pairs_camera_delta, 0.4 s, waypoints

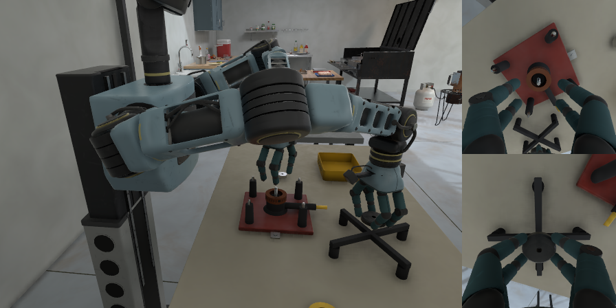R 323 141 667, 2 93 38, -29 -36 89, 34, tips 19 -24 130, 19 26 131, -19 26 131, -19 -26 131. L 123 50 793, 2 93 38, 61 -31 73, 56, tips 18 36 131, 19 -36 131, -19 -36 131, -19 36 131. Base. Camera 474, -2 -93 -38

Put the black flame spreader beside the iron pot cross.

R: position x=+0 y=+28 z=+12 rotation rx=+0.0 ry=-0.3 rz=-0.1 grip=-15 thumb thumb_x=-1 thumb_y=+12 thumb_z=-3 index index_x=+0 index_y=-22 index_z=-8 middle middle_x=+0 middle_y=-22 middle_z=-8 ring ring_x=+0 ring_y=+22 ring_z=-8 | L: position x=+1 y=+50 z=+20 rotation rx=+0.0 ry=+0.1 rz=+0.0 grip=-1 thumb thumb_x=+0 thumb_y=+0 thumb_z=+0 index index_x=+0 index_y=+0 index_z=+0 middle middle_x=+0 middle_y=+0 middle_z=+0 ring ring_x=+0 ring_y=+0 ring_z=+0 | base forward=+0 left=+0 turn_left=+0.0
